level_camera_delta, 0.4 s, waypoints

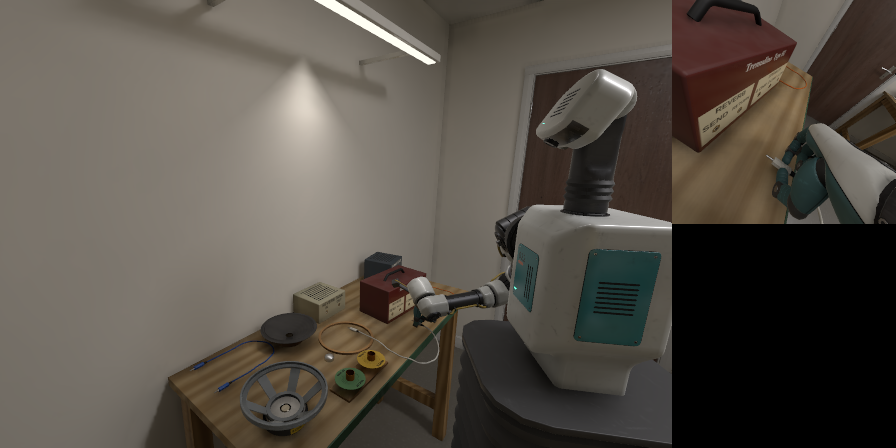R 311 614 1028, -12 99 11, 66 0 75, 0, tips 18 35 106, 19 56 107, 7 45 63, -10 43 56, -22 42 50. Base. Camera 646, 0 22 98, 100 0 0

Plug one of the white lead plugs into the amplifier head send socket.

R477502521488497513499t501507497i501493496m500500500r500500500l500500500 B500500500
